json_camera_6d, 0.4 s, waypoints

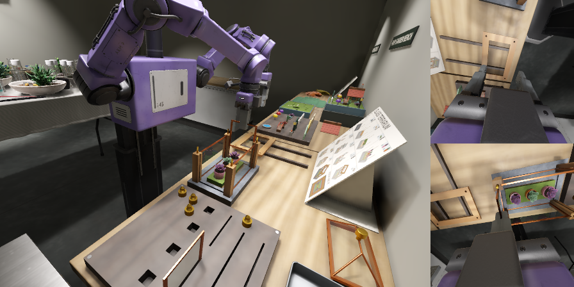R 105 -66 707, -7 90 43, -52 33 -79, 2. L 171 -180 831, -7 90 43, -85 -28 45, 67. Base. Camera 392, 7 -90 -43
{"right": {"position": [0.105, -0.066, 0.707], "rotation": [0.851, 0.277, -0.445, -0.520, 0.334, -0.786], "gripper": 0.002}, "left": {"position": [0.171, -0.180, 0.831], "rotation": [-0.526, 0.336, -0.781, -0.848, -0.281, 0.450], "gripper": 0.067}, "base": [0.000, 0.000, 0.000]}

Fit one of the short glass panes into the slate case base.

{"right": {"position": [0.100, -0.013, 0.732], "rotation": [0.852, 0.276, -0.445, -0.519, 0.336, -0.786], "gripper": 0.000}, "left": {"position": [0.171, -0.180, 0.831], "rotation": [-0.526, 0.337, -0.781, -0.848, -0.281, 0.450], "gripper": 0.067}, "base": [0.000, 0.000, 0.000]}
